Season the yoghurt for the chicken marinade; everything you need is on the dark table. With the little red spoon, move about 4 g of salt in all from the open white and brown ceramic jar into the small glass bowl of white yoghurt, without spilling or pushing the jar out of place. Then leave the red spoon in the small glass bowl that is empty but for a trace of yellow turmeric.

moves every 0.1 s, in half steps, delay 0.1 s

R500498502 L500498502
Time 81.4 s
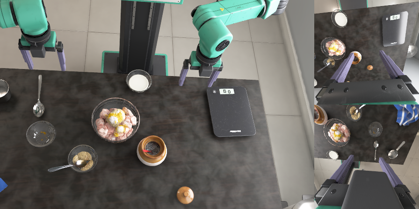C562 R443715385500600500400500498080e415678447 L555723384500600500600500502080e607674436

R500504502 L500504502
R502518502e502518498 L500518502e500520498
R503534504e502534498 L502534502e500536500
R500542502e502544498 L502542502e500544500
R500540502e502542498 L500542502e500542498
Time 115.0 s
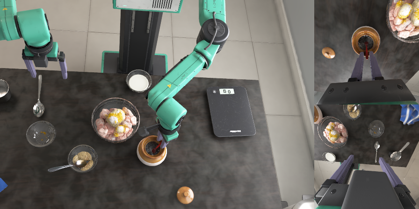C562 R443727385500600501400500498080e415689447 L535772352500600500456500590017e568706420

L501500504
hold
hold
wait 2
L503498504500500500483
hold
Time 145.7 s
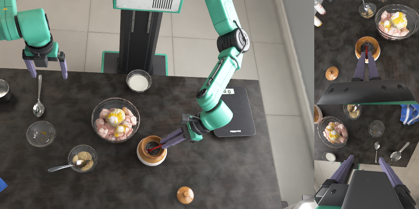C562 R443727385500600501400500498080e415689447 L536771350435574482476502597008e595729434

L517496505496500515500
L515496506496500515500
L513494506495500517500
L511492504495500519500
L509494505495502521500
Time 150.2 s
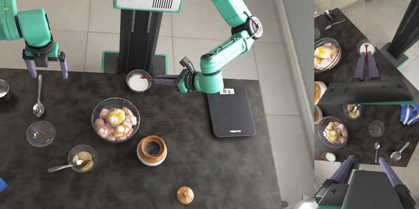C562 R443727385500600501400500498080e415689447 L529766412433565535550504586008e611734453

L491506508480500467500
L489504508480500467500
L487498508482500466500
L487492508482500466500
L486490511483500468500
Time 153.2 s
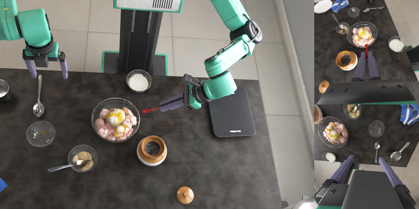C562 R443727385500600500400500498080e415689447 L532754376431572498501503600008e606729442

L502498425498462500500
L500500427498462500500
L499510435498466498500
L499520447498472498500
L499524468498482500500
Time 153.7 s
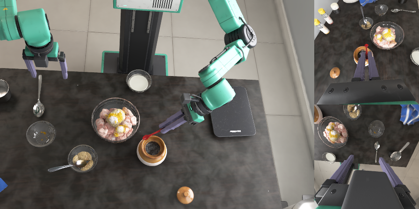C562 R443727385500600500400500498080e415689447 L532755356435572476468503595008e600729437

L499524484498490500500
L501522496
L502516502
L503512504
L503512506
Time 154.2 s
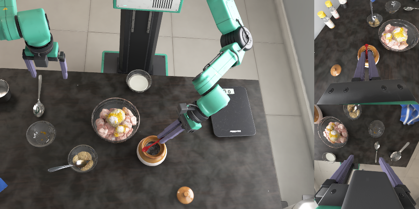C562 R443727385500600500400500498080e415689448 L532761351438572470460504592008e598731437

L505514505500498500500
L505510503501498496500
L509488507506500487500
L516466510512500476500
L513462508515500471500
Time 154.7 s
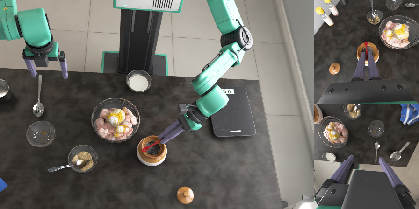C562 R443727385500600501400500498080e415689447 L533763351441575470459504591008e598731437

L511472506515500469500
L507480505513500469500
L505484505513500469500
L505484505515500469500
L503484504513500471500
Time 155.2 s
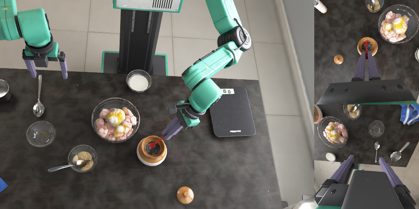C562 R443727385500600500400500498080e415689447 L536756353467593482461503592008e588719426

L501488504510500478500
L503492504507500483500
hold
hold
L502498502500500500500
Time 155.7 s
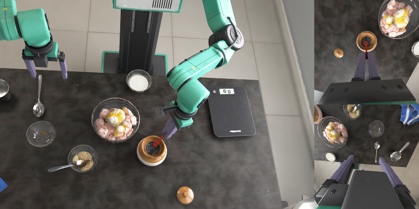C562 R443727385500600500400500498080e415689448 L536754353483598490461503592008e582714423

hold
hold
hold
L496520501503500491500
L492542499508502485500
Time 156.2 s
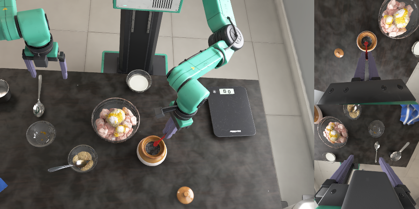C562 R443727385500600501400500498080e415689448 L536754353483598490461503592008e581714423

L489550498509502480500
L489548496507500481500
L489548498507500483500
L491546497506500485500
L494538499
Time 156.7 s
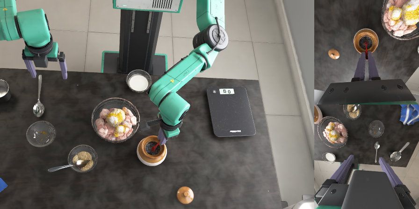C562 R443727385500600501400500498080e415689448 L533768351500600499462501593008e561712421

L496526499496500503500
L498516500492500513500
L503508504490500522500e576530505
L503506504488500526500
L501506504488500526500
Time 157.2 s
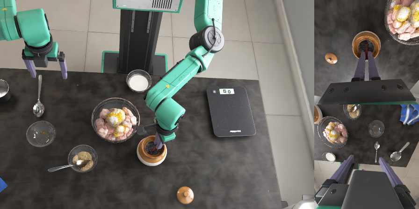C562 R443727385500600501400500498080e415689447 L532774350494600494462503592008e568716421

L496506503490500524500
L496504501493500519500
L496502499496500511500
L496500501497500507500
L498498500495500509500
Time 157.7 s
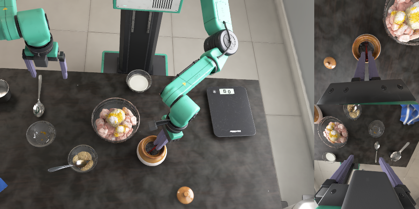C562 R443727385500600501400500498080e415689447 L531775350476596487462503592008e580722425

L503498504492500513500
L505498503491500518500
L505496503491500518500
L503498504493500517500
L500498502493500517500
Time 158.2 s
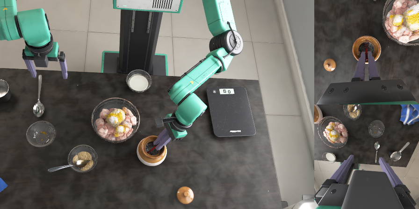C562 R443727385500600501400500498080e415689447 L531775350465591481461504592008e586726428

L500498502492500515500
L502496502492500515500
L503496504492502515500
L503494504494502513500
L507490505497500509500
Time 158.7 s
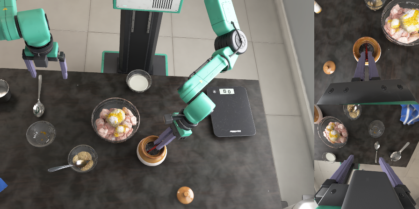C562 R443727385500600501400500498080e415689447 L531775350450583475461505592008e593731434

L507486505
L509486507498500502500
L511486506496500503500
L513490508497500505500
L513490508499500506500
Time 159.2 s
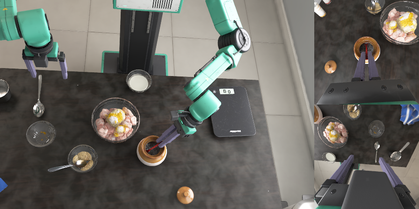C562 R443727385500600501400500498080e415689447 L533772351447581473461505592008e596731435

L514494510497500509500
L516496510494500511500
L516496510494500513500
L516494510494500513500
L513496508492500515500
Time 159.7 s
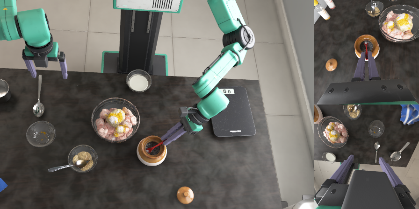C562 R443727385500600501400500498080e415689447 L537771353441575470460505591008e601732440

L511494506491500518500
L511494506491500518500
L509494507491500520500
L509490507488502526500e514506524
L509486507485502531500
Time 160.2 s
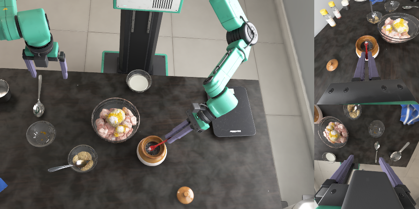C562 R443727385500600501400500498080e415689447 L540770354430562465459505591008e605735447

L509484507485500533500
L507484505485500531500
L505490503489500520500
hold
hold
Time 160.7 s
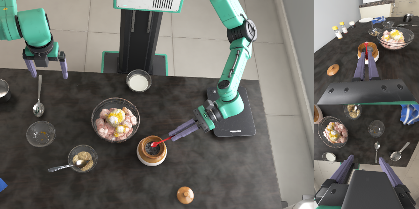C562 R443727385500600501400500498080e415689447 L542766355417537459458506590008e607739453

hold
hold
hold
L500500502498500502500
L500500502497500507500
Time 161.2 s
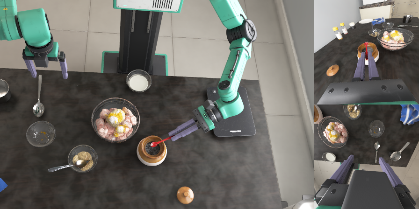C562 R443727385500600501400500498080e415689447 L542766355416536459458506590008e607739453

L501502504495500509500
L501504504494500513500
L501506504493500517500
L499506506491502518500
L498506514492508515500
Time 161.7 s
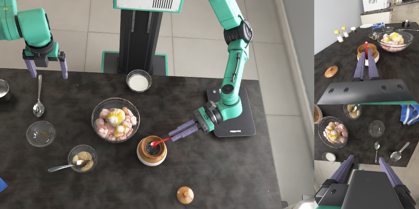C562 R443727385500600500400500498080e415689447 L542768356413526457457506590008e605742455

L498504527496514511500
L496500539499520504500
L496498549500526500500
L494498552500528500500
L494500552500528500500
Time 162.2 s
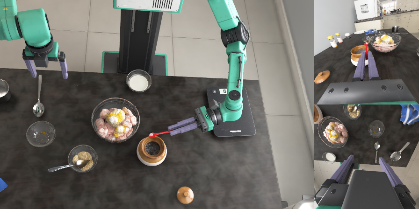C562 R443727385500600501400500498080e415689447 L541769363406517470470506595008e603744455

L493498552500528500500
L493500552500528500500
L492500550500528500500
L490502550500528500500
L488504551500528500500
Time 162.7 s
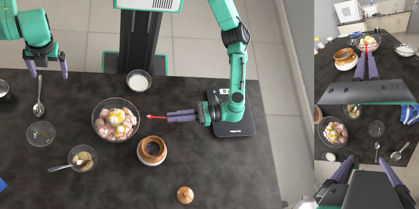C562 R443727385500600501400500498080e415689447 L539769378402517496497506600008e602743453

L488506551500528500500
L488508551500526498500
L486510551499526496500
L486512551499526496500
L486512551499526496500
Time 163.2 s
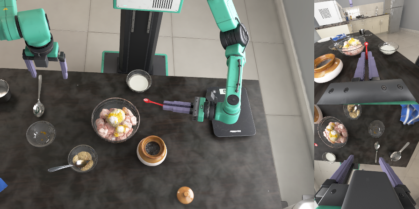C562 R443727385500600501400500498080e415689447 L536771390403518518520506598008e601743452

L486514551497526496500
L486514549497526494500
L486512551496524488500
L486508551493520483500
L490506546488512478500
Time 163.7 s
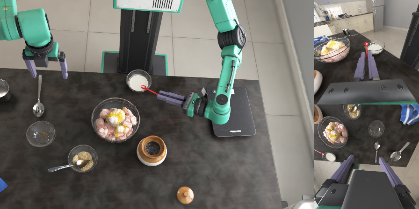C562 R443727385500600501400500498080e415689447 L532775403412525540542506590008e600744451

L494502537485506472500
L496498525485502470500
L497494517483500468500e527476506
L497492509483500468500
L499490504483500468500
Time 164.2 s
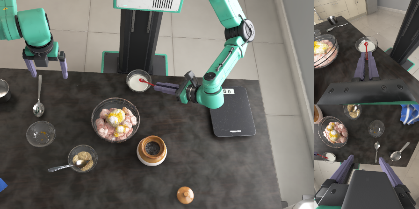C562 R443726385500600501400500498080e415689447 L530776412424552539549506587008e607740456

L496488503483500468500
L495486505482500466500
L493484505482500466500
L491484508483500468500
L489482508483500468500
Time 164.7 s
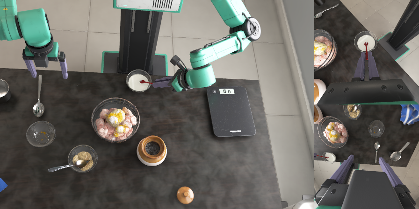C562 R443727385500600501400500498080e415689447 L529773412444578528551505586008e609736453

L489482508483500468500
L487482508482500466500
L487484508482500466500
L486484511483500468500
L486486511483500468500e465474449
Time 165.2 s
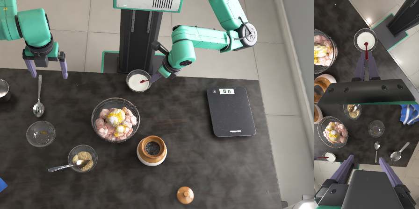C562 R443727385500600501400500498080e415689447 L525769414471595513552504585008e603734444

L487488508485500474500e474462452
L493492507491502481500e482466465
Le491480481
L501498504500500498500
hold
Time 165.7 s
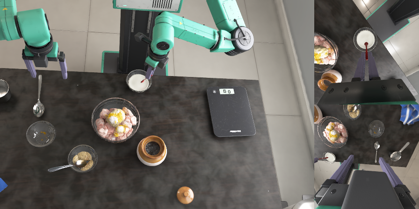C562 R443727385500600501400500498080e415689447 L523766416492600503553502585008e597727434

hold
hold
hold
hold
hold
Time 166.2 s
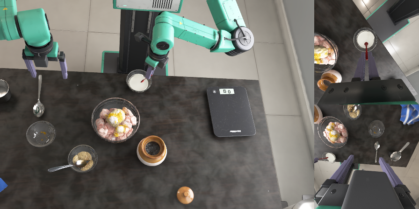C562 R443727385500600500400500498080e415689447 L523766416491600503553502585008e597727434

hold
L500478502e501480492
L500454498500498502500e503458483
L507444470503492508500e516444485
L519446442506486513500e521452494
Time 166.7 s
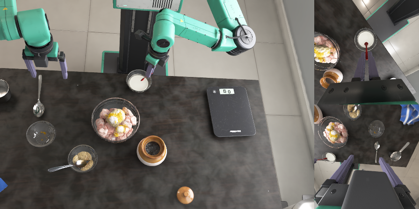C562 R443727385500600500400500498080e415689447 L522761416491600503552503585008e597723432

L523452431507476515500
L523462433504470513500
L522470437502466510500
L521476442501464506500
L519486442499462504500
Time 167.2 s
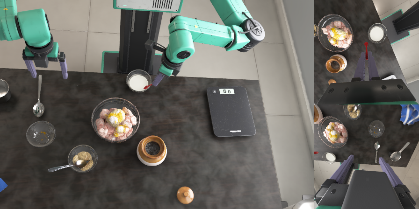C562 R443727385500600501400500498080e415689447 L528749397478598504528503596008e601715432

L519496442498462502500
L517500442498464502500
L515500443498464502500
L513500443498462500500
L513498443498462500500
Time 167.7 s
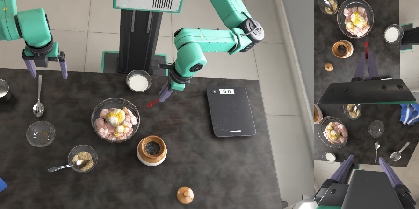C562 R443727385500600500400500498080e415689447 L532749382476597497497502600008e600714431

L510498441498464500500
L508500442498464500500
L508500442498462500500
L508498442498464498500e463504484
L507508448498468498500e447534487
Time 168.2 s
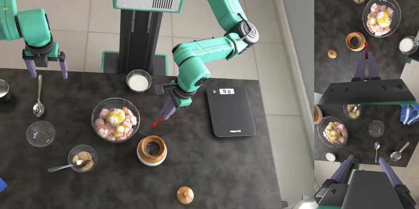C562 R443727385500600500400500498080e415689447 L534749366478597489463502593008e594713427

L505522459498474500500e446546491
L505524471498480500500e459536497
L505518479498486498500e467522497
L503510491498492498500
hold
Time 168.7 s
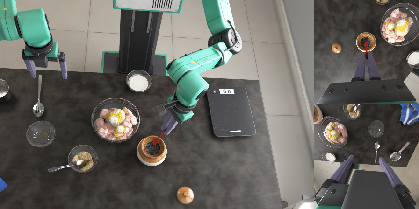C562 R443727385500600500400500498080e415689447 L535754355482597484443503582008e582721425

hold
L498518500509502490500
L496540499515502481500
L493548495515502479500
L491548495513500480500
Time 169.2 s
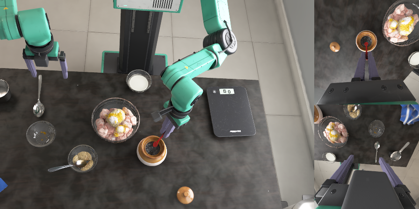C562 R443727385500600500400500498080e415689447 L534760354491599491443502582008e573719422

L489548494513500480500
L491546493511500482500
L493536495
L495524497496500501500
L500516500490500512500
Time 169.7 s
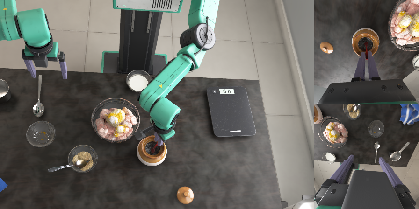C562 R443727385500600500400500498080e415689447 L532771352504600501443502582008e556713421

L502510502483500521500
L503506504480500526500
L500506502480500526500
L496506501484500523500
L494506499485500521500
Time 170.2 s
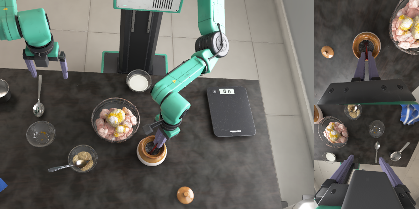C562 R443726385500600501400500498080e415689447 L531774351485598485443504582008e576728426

L496504499490500514500
L500502498495500507500
L500500500495502507500e513502504
L503498504491500510500
L505496505488500514500
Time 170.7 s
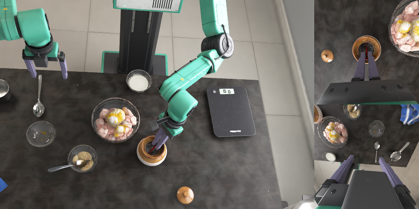C562 R443727385500600501400500498080e415689447 L530775350476594478443504582008e580731429

L505496503489500516500
L502498502489500516500
L500498502490500514500
L500498502490500512500
L500496502490500512500
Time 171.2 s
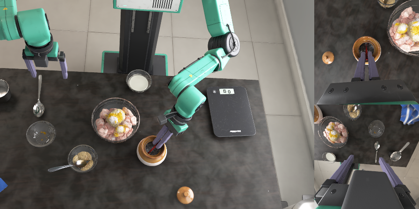C562 R443727385500600501400500498080e415689447 L531775351464588469442505581008e588736434

L502496502490500514500
L505494503490500512500
L505490505493500507500
L507486507497500505500
L508488509499500504500
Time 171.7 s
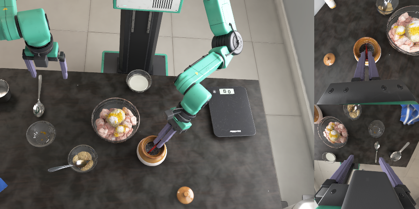C562 R443727385500600501400500498080e415689447 L531774351455581461441506581008e592739439

L510488511497500505500
L512488510
L512492510497502505500
L512494512495502507500
L514494512491500510500
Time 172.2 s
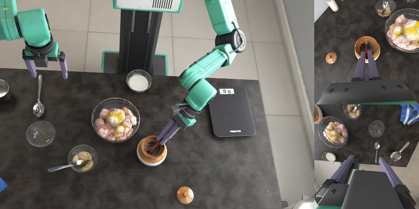C562 R443727385500600501400500498080e415689447 L534771353452578460441506581008e596740443

L514496512492500512500
L514496512490500514500
L512496512488500514500
L512494510488500514500e521504531
L510494509489500516500e519502527
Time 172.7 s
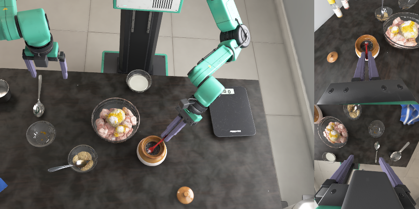C562 R443727385500600501400500498080e415689447 L537770356444568453441506580008e602742451

L507494507487500516500e515504530
L507492507483500521500e514508536
L508490509478500526500e515508540
L508490509477500530500
L508492509477500530500
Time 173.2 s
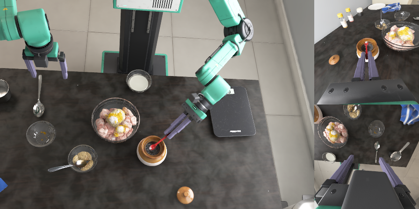C562 R443727385500600501400500498080e415689447 L539768358433550445439507579008e607743460

L505498505476500528500
L505502503478500526500
L502500502487500516500
L500498502495500507500
L501500504
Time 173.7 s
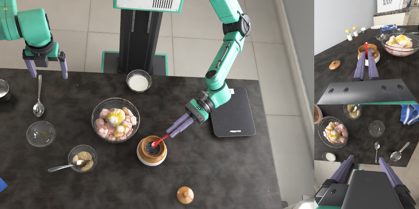C562 R443727385500600501400500498080e415689447 L541768358425521437437507578008e606747467

L501500504
hold
hold
hold
hold
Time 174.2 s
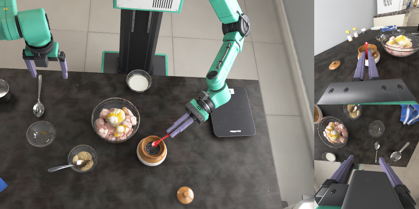C562 R443727385500600501400500498080e415689447 L541768359425521438437506578008e606747468

L501498506500504500500
L500498510500506500500
L501500516498508500500
L501500520498512502500
L500500524499516504500
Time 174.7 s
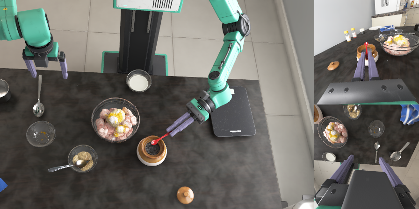C562 R443727385500600501400500498080e415689447 L541768360422521440440507580008e606747468

L499500529498520502500
L500500535498524502500
L500500538498526502500
L499498541498530502500
L495498545500532500500
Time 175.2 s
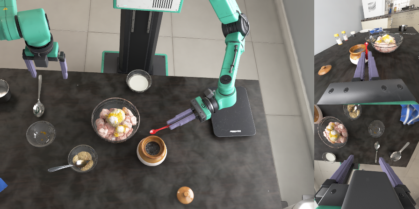C562 R443727385500600501400500498080e415689447 L541769368412518456456507590008e606747468

L494498548500532500500
L494500548500534500500
L493500546500534500500
L493502546500534500500
L492506546500534500500
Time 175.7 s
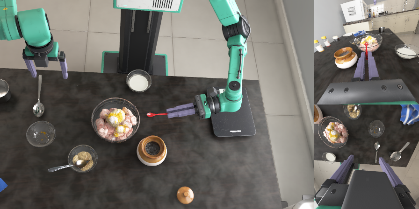C562 R443727385500600500400500498080e415689447 L539769380403517484485507599008e605746463

L490508546500532498500
L487510545499532496500
L487510545499532496500
L487512545499532496500
L485514545499532496500
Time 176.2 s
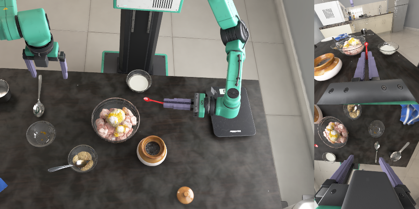C562 R443727385500600500400500498080e415689447 L536771392403519513515507599008e602745457

L483514545499532494500
L483512545497530492500
L484512547496528488500
L486508549493522483500
L491504542488512476500
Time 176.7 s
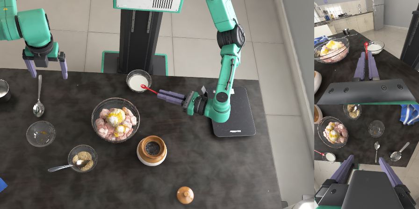C562 R443727385500600501400500498080e415689447 L532775404412525539542507590008e599745453

L493500534485504470500
L496496523483502468500
L498494512483500468500
L497490505483500470500
L497488505483500468500
